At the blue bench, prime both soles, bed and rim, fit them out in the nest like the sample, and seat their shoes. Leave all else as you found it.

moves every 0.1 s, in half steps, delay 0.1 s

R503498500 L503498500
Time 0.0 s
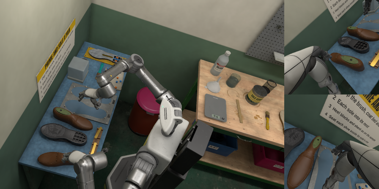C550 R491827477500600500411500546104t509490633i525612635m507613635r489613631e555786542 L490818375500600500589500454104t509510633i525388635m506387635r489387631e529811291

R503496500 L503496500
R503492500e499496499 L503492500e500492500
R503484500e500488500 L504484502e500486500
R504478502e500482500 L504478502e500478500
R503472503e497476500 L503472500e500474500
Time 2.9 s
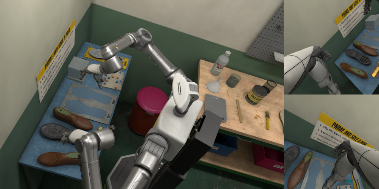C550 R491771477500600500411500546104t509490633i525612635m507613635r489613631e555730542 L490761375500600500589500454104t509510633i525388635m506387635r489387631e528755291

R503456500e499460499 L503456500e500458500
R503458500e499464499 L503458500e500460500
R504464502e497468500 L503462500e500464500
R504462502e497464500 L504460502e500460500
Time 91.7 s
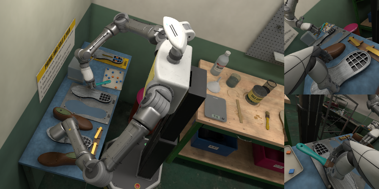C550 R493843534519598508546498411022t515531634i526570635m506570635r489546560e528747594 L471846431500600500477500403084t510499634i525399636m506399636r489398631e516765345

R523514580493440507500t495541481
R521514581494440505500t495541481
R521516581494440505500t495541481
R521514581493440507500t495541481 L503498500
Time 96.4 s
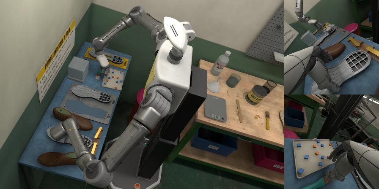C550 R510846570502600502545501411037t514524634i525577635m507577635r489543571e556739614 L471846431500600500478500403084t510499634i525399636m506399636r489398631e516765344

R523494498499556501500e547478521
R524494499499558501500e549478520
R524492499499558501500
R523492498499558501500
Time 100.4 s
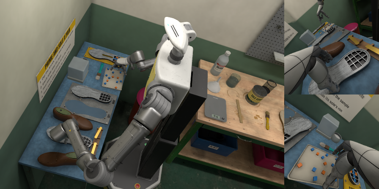C550 R535840569500600500405500530063t510497634i516605636m506547580r489543571e643776584 L471851430500600500478500403084t510499634i525399636m506399636r489398631e516768347

Ri500490498 L503528500
Rt501503499i500490495 L503524500
Rt501506499i500495496 L501514499
Rt502509496i500496495 L501504499
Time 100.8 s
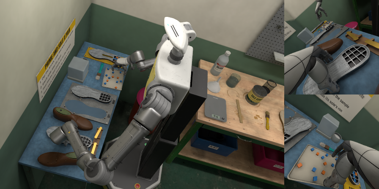C550 R535840569500600500405500530048t511505634i517590631m506547580r489543571e643776584 L471857430500600500478500403084t510499634i525399636m506399636r489397631e517771349

Rt502510492i499497496 Lr500501500
Rt501509498i500493498 Lm500502500
Rt501517500i502483496m501500497r500501497 Lt501496500i500504500m500505500
Rt500500499i500501500m501500500r501500500 Lt501493500i500507500m500508500r500499500
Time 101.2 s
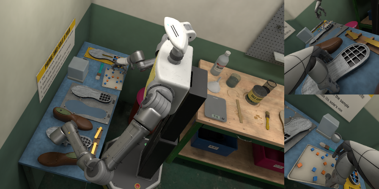C550 R535840569500600500405500530030t514518630i517581628m506547579r489544571e643776584 L471857430500600500478500403082t511499634i525399636m506401636r489398631e517771349

Rt500503497i500499499m501500500r501500500 Lt502490500i500510500m500510500
Rt500495496i499505497m500500502r500500502 Lt501494500i500510500m501500500
Rt500497497i500504499 Lt500502500i500510500
Rt499496499i499506501 Lt500501500i500501500m500500499
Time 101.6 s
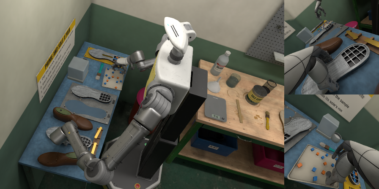C550 R535840569500600500405500530030t514518626i517581625m507547580r490544571e643776584 L471857430500600500478500403072t511494634i525409636m507404636r489397631e517771349

Lt500493500m500503499r500501500
Lt501485500i499502499m500504499r500502500
Ri500500501 Lt501483500i499505500m500505500
Lt501486500i499507500r500502500
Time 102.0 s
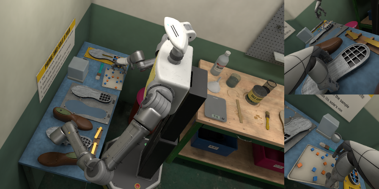C550 R535840569500600500405500530035t514515626i516587627m507547580r489544572e643776584 L471857430500600500478500403069t512492634i525409635m507404635r489398631e517771349

Lt500486500i499508500m500507500r500503500
Lt500487499
Lt500487499m500507499r500503500
Lt500486499i500507499
Lt500487499r500503500
Lt500487499
Lt499487499
Lt499488499r500502500
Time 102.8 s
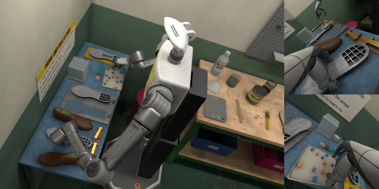C550 R535840569500600500405500530035t514515626i516587628m507547580r489544572e643776584 L471857430500600500478500403063t512489634i525413635m507408635r489402631e517771349

Lt500486499i499509500m500508500r500502500
L503496500t499486499r500502500
L503488500t499485499r500502500
L501478499t499485499r500503500
L501460499t499485499i499507499
L501452499t499486499
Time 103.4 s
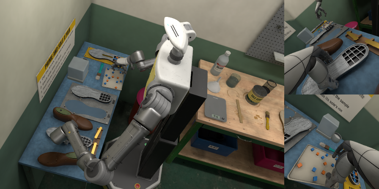C550 R535840569500600500405500530035t514515626i516587628m507547580r489544572e643776584 L471853430500600500478500403061t512489634i525414636m507409636r489404631e517769347

L501466499t499486499r500502500
L500486500t499486498
Lt498486498r500502500
Lt498486498
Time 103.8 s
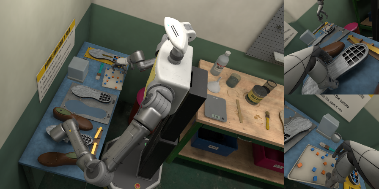C550 R535840569500600500405500530035t514515626i516587628m507547580r489544572e643776584 L471849430500600500478500403060t512488634i525414635m507410636r489405631e516767346

Rt500502498i500498498 L508492503t498487499
Rt501505496i500495496 L526466516t498487499r500502500
Rt502508496i501492496 L543444528t498487499m500505499
Rt502509498i502491498 L548440540t497487499
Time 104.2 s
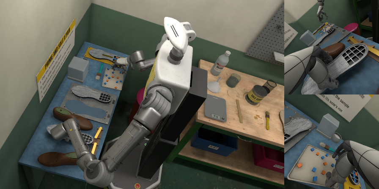C550 R535840569500600500405500530028t515520623i516581624m507547580r489544572e643776584 L476842434500600500478500402059t512487634i525415635m507410636r489406631e517765344

Ri501490500 L545448548t497487499r500502500
Rt501505500i501490500 L539464562t497487499i500506499
Ri500495500 L533478573t497487498
Rt501505500i501495500 L529486580t497487498
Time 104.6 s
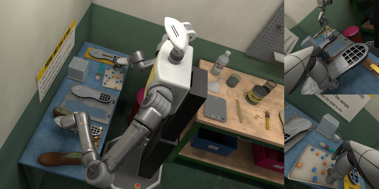C550 R535840569500600500405500530016t516527622i518571624m507547580r489544572e643776584 L483835444499600500478499402058t512487634i525415635m507411635r489406631e516768347

Ri501495500 L527492584t497487499
Rt501504500 L528494586t496487499r500502500
Rt501504500 L526494586t496488499
Rt501504500 L523498583t497485498i499508499m500507499
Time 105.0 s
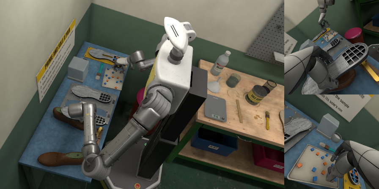C550 R535840569500600500405500530008t517532622i519565624m507547580r489544572e643776584 L490833465500600500478500403058t512487634i526415635m507411635r489406631e512777360

Rt500501500i500498499 L519506578501498499500t496485498
Rt500505499i501494498m500500498r500500498 L506520571t496485498
Rt500499500i499500500m499500500r500499500 L494536563t496485498
Rt500504499i500498499m500500499r500500499 L483552555501500501500t496485498
